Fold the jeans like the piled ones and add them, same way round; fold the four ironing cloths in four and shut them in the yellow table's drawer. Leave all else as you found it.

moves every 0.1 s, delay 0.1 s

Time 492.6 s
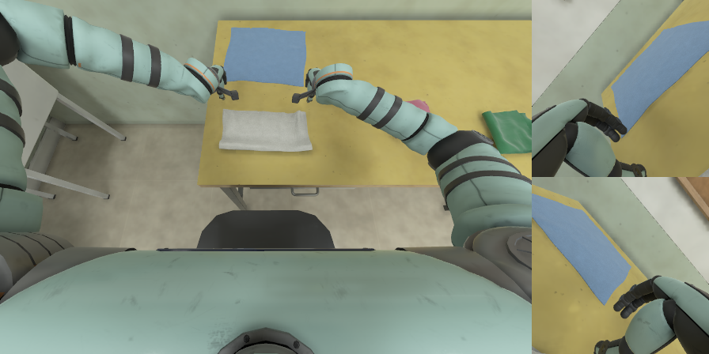C572 R533616362501598520501480598040t513513605i518566605m504566605e596581288 L463616365500598521499521402041t513487604i518434605m503434605e410532304 E500563

R499495487498490500500t500486500i500514500m500514500 L504495497499509500500t500514500i500486500m500486500
R499495486498489500500 L505495496499511500500
R498496485498489500500t500494500 L505495496499512500500
R497496485498488500500 L505495496498512500500
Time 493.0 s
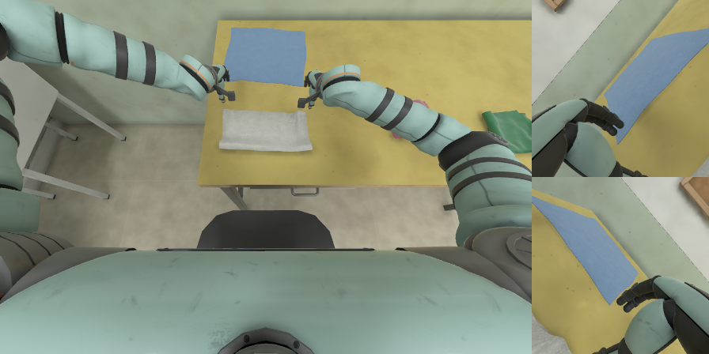C572 R533615357498598518488482598066t513501605i518579605m504579605e600579287 L464615364502598519487519403066t513500605i518421605m503421605e408531303 E500563

R497495485498487500500 L506495496498512500500
R496495484498487499500 L506496496498513501500
R495496484498486499500 L507496495498514501500e503492500
R494496484498485500500 L508496495498514500500e506491501
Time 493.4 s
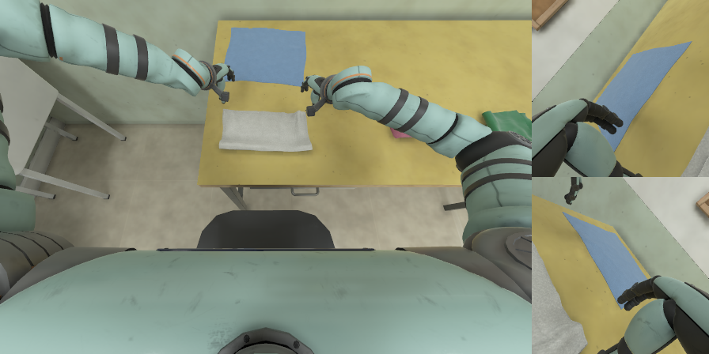C572 R531613350496599515469485594070t513498605i518580605m504581605e605575285 L467614362504599515468516407070t513502604i518420605m503420605e407528303 E500563

R494496484498485500500 L508497494498515500500
R493496484498485499500 L509496494499515501500
R492497484498485499500 L509497494498515501500
R492498485498485499500 L509497494498516501500
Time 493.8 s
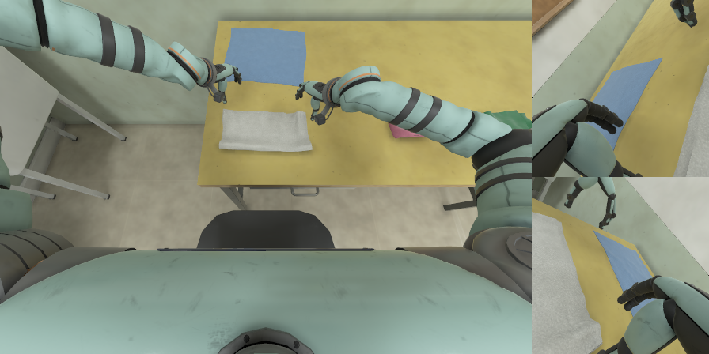C572 R529612344494599511448487585070t513498605i518580605m504581605e609571283 L471613360507599512448514416070t513502604i518420605m503420605e409525303 E500563

R492498486498484499500 L510498494499516501500
R491498486499484500500 L510498493499515501500
R490498486499484500500 L510499493498516501500
R489498487498484499500 L510499493498516501500
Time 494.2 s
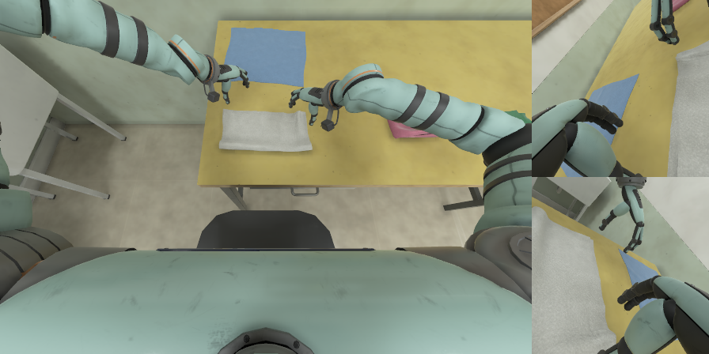C572 R525612337493599508429490570070t513498605i518580605m504581605e610568284 L476612358507599508429511431070t513502604i518420605m503420605e414521304 E500563

R488499488499484498500 L510499492499516501500
R487499489499484498500 L510499492500515501500
R486499489499484498500 L510499492500515502500
R485499489499485499500 L510500492499516502500
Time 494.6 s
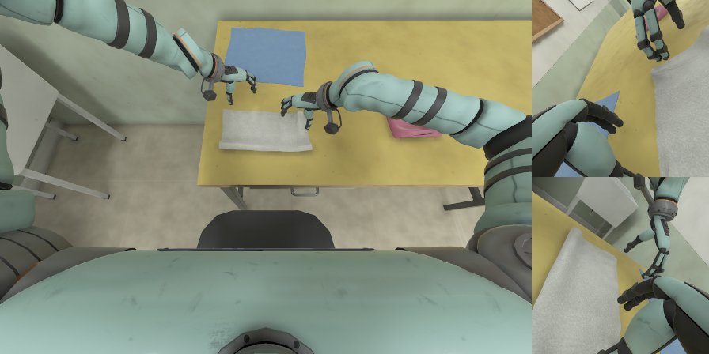C572 R520612332494600505414493550070t513498605i518580605m504581605e608566287 L480613355507600505414508450070t513502604i518420605m503420605e420519305 E500563

R485500489499485499500 L511500492499515502500
R485500489499485498500 L511500492499514501500
R484500490500486498500 L511500492499514501500
R483501491500486499500 L511501492500514502500
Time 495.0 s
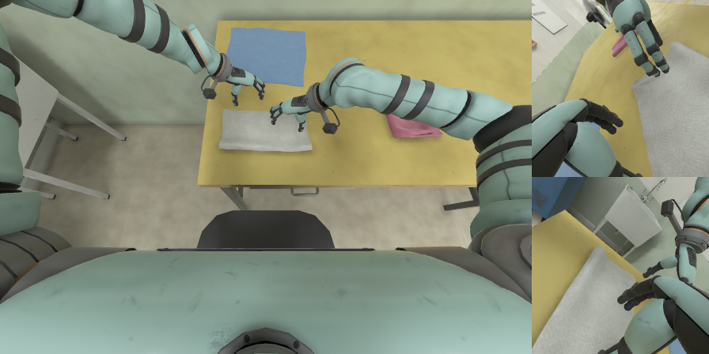C572 R513613328496600502404496529070t513498605i518580605m504581605e604565291 L485613351505600502404505472070t513502604i518420605m503420605e427518307 E500563

R482501491499487499500 L512502492500514502500
R481502491499487498500 L513503492500513501500
R479505493500489499500 L515506493500510501500
R478509494500492499500 L518511495500507501500
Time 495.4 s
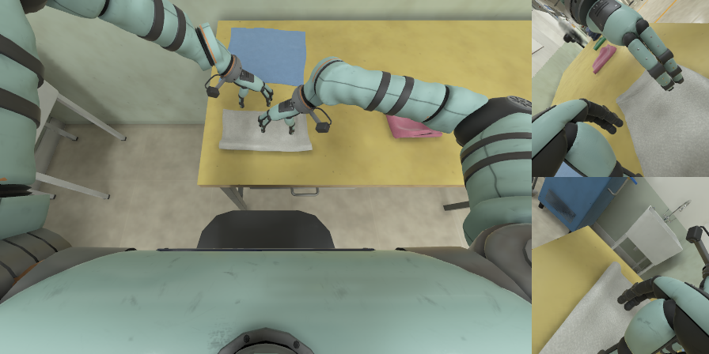C572 R506614324498600500400498508070t513498605i518580605m504581605e597566296 L490615348503600501400503493070t513502604i518420605m503420605e434520308 E500563

R481515496500496499500 L516516497500505500500
R487521498 L511521498
R493518499 L505518498
L502508499
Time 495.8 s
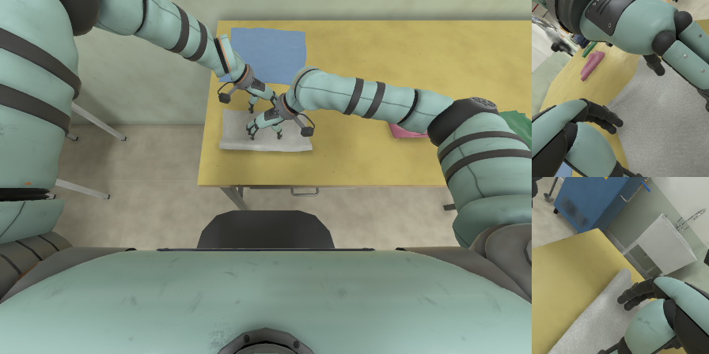C572 R498621323499600500400499501070t513498605i518580605m504581605e589571298 L497622347502600500400502501070t513502604i518420605m503420605e440527310 E500563

hold
L500498498
hold
R500500499 L499499499
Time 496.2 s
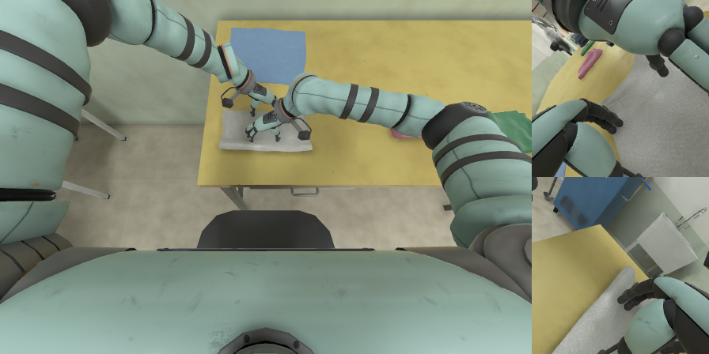C572 R497623323499600500400499501070t513498605i518580605m504581605e588573298 L498625347502600500400502501070t513502604i518420605m503420605e441530310 E500563

R500503499 L499501499
R500505499 L500502499
R500505499 L500503499
R499503499
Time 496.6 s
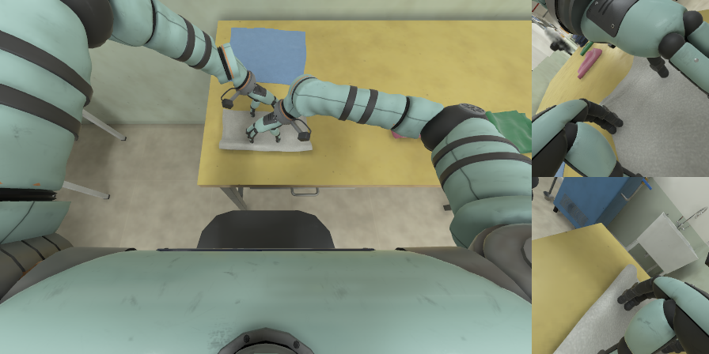C572 R497625323499600500400499501070t513498605i518580605m504581605e588574297 L498626347502600500400502501070t513502604i518420605m503420605e441530310 E500563

hold
hold
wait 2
R500499499 L499499499
R500501499 L499501499
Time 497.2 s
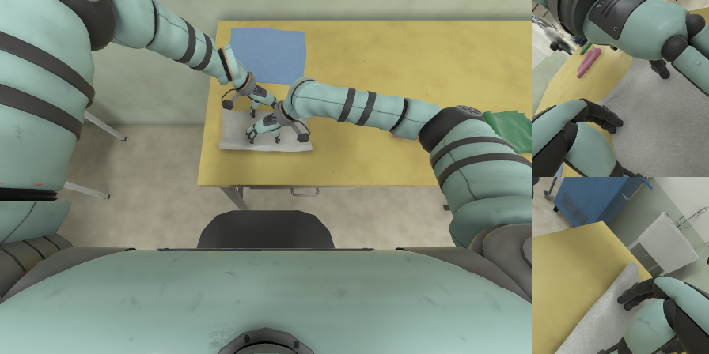C572 R497626323499600500400499501070t513498605i518580605m504581605e588574297 L498626347502600500400502501070t513502604i518420605m503420605e441531310 E500563

R500502499 L500503499
R500502499 L500503499
R500503499 L500502499
R500503499
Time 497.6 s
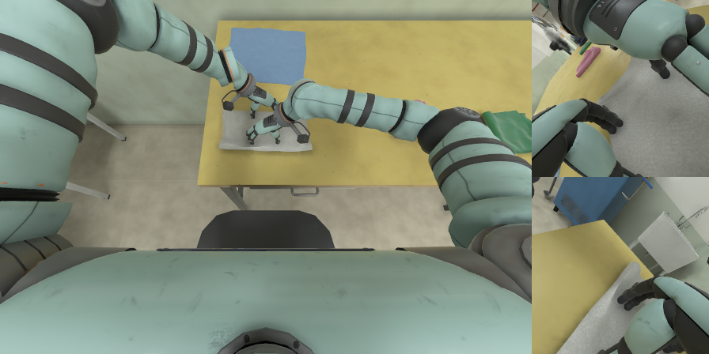C572 R497628323499600500400499501070t513498605i518580605m504581605e588575297 L498628348502600500400502501070t513503604i518420605m503420605e441532311 E500563

hold
Lm501499500
Rt500501500m500500501
Lt500498500
R500501499 L499501498
hold
R500501499500499500500 Lt500498501m500499501
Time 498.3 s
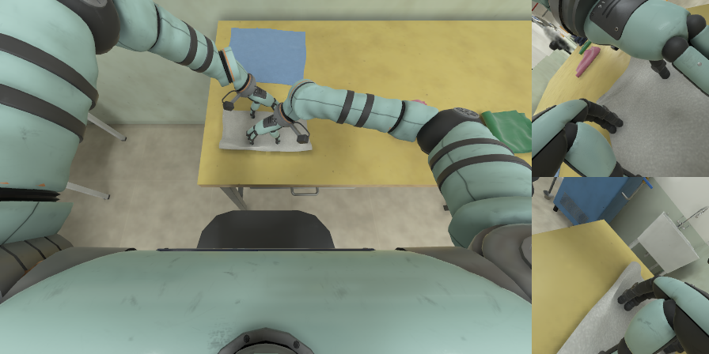C572 R497628323499600500400499501070t512497604i518580605m504580605e588575297 L498628348502600501400502500070t512503604i518420605m504419605e441532311 E500563

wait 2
Rt500502500m500501500 L500501499
Rt500506500i500495500m500495500 Lt500496500i500505500m500504500
hold
Rt500506500i500495500 Li500505500m500505500
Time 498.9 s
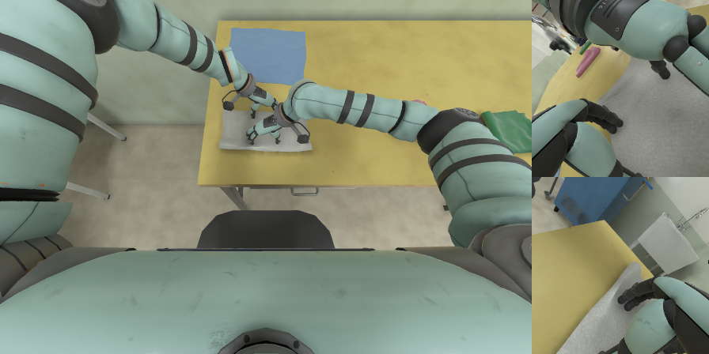C572 R497628323498600501400498500069t513498604i518580605m503580605e588576297 L498628348502600501400502500070t512502605i518420605m504420606e441532311 E500563

R500502500t500506500i500495500m500495500 Lt500495500i500505500m500505500
Rt500506500i500495500m500495500 Lt500495500i500505500m500505500
R500501499t500507500i500495500m500495500 Lt500494500i500505500m500505500
Rt500507500i500495500m500495500 Lt501494500i500505500m500505500
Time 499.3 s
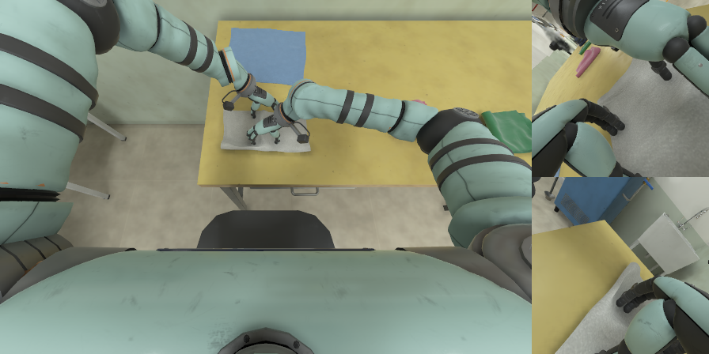C572 R497628323499600501400499500061t512501604i518574605m503576605e588575297 L498628348502600501400502501062t512500604i517427605m504424605e441532311 E500563

Rt500507500i500495500m500495500 Lt501494500i500505500m500505500
Rt501507500i500495500m500495500 Lt501494500i500505500m500505500
R500502500t501507500i500495500m500495500 Lt500493500i500505500m500505500
Ri500495500m500495500 Li500505500m500505500
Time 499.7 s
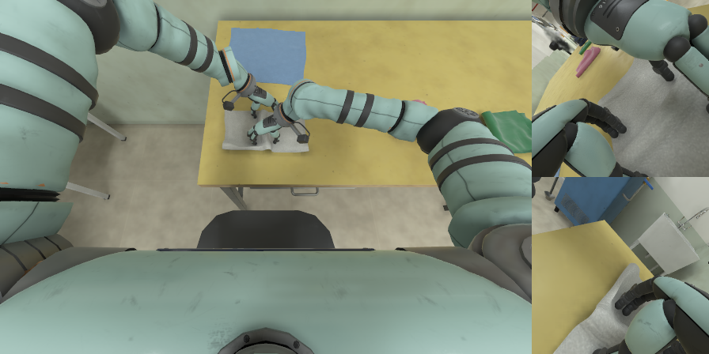C572 R497628323499600500400499500051t512506604i518569605m503571605e588575297 L498628348502600501400502501053t512496604i517433605m504428605e441532311 E500563

Rt500506500i500495500m500495500 Lt500493500i500505500m500505500
R500501499t500506500i500495500m500495500 Li500505500m500505500
Ri500495500m500495500 Lt501494500i500505500m500505500
Rt500505501i500495500m500495500 Lt501494500i500505500m500505500
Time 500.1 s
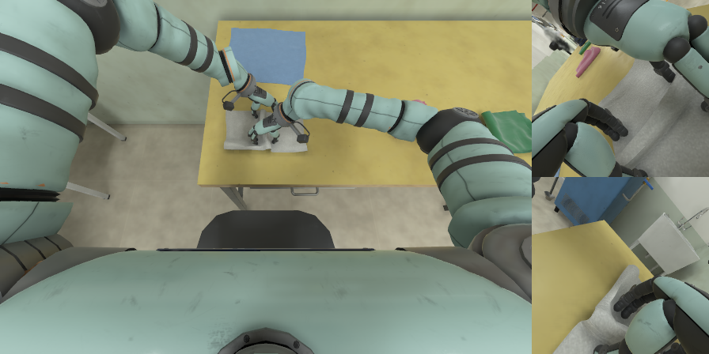C572 R497628323499600500400499500043t512510604i518565605m503565605e587575297 L498628348502600501400502501043t512492604i517438605m504434605e441532311 E500563

Rt500505501i500495500m500496500 Li500505500m500504500
R501502499i500495500m500496500 Lt500494500i500505500m500504500
Rt500505500i500495500m500496500 L499500499i500505500m500504500
R500502500t501506500i500495500m500496500 L499501499t500495501i500506500m500504501
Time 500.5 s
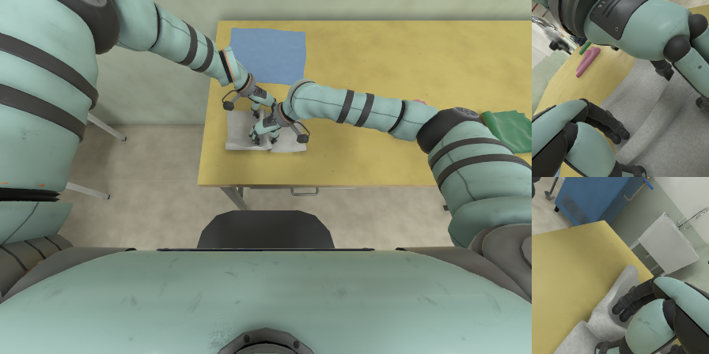C572 R497628323499600500400499500035t512513605i518560605m503560605e587575297 L498628348502600501400502501035t512488604i517443606m504439605e441532311 E500563

R500501500i500495500m500496500 Lt500495501i500506500m500504501
Rt501506500i500494500m500496500 Lt500495500i500506499m500505500
Rt500506500i500494500m500496501 Lt500493500i500507500m500506500
R500502499t500507500i500494500m500496501 Lt500493500i500506500m500506500
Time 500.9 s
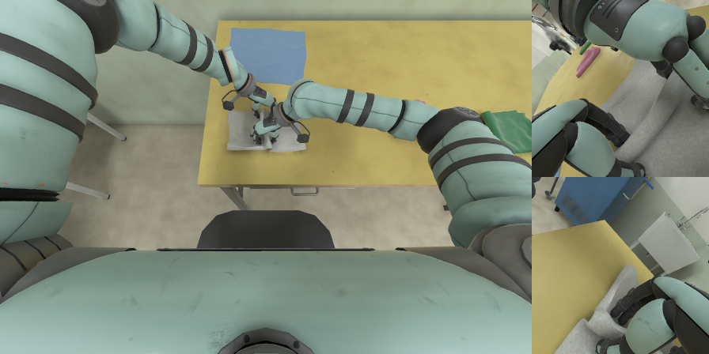C572 R497628323499600500400499500027t512516605i518555606m503556605e588575297 L498627348502600500400502501026t512485605i517449606m504443606e441532311 E500563

Rt500507500i500494500m500495500 L500501499t500493500i500505500m500505500
Rt500507500i500493500m500494500 Lt500493500i500507499m500506500
Rt501508499i500493499m500494499 Lt501492500i500506499m500506500
Rt501508499i500493499m500494500 Lt501492500i500506499m500505500
